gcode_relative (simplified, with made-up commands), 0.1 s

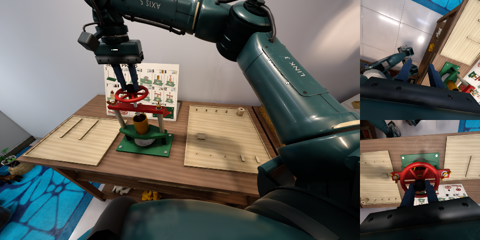R 495 -33 291, 0 -1 -100, 37 93 -1, 27. L 326 271 301, 0 0 -100, 91 -41 0, 42. Base. Head -24 42. Camera 106 -34 466, 68 -30 -67, -41 -91 0

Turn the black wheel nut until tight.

T1 G91 G1 X0.0 Y-0.1 Z0.0 A0.3 B-0.1 C-12.2 S0.5
